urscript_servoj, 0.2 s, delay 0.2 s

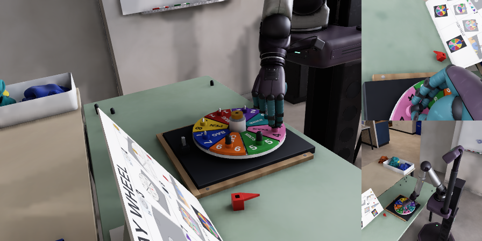R joints -38 33 -3 135 156 26 -169, 343 248 81, 0 0 -100, 65 76 0, 7, tips 14 33 124, 24 55 125, 7 56 125, -10 43 56, -22 42 51. Torso joints 720. Base. Camera 758 813 448, -25 -86 -45, -93 34 -12
servoj([-0.6593, 0.5715, -0.0604, 2.3486, 2.7170, 0.4466, -2.9415])
rq_move(235)
set_thumb([0.014, 0.033, 0.124])
set_index([0.024, 0.055, 0.125])
set_middle([0.007, 0.056, 0.125])
set_ring([-0.010, 0.043, 0.056])
set_little([-0.022, 0.042, 0.051])
set_torso([0.720])
set_base([0.000, 0.000, 0.0000])

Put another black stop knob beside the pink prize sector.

servoj([-0.6977, 0.5721, -0.0967, 2.3325, 2.6805, 0.4389, -2.8883])
rq_move(255)
set_thumb([0.015, 0.039, 0.122])
set_index([0.023, 0.053, 0.124])
set_middle([0.006, 0.052, 0.123])
set_ring([-0.010, 0.043, 0.055])
set_little([-0.021, 0.041, 0.052])
set_torso([0.719])
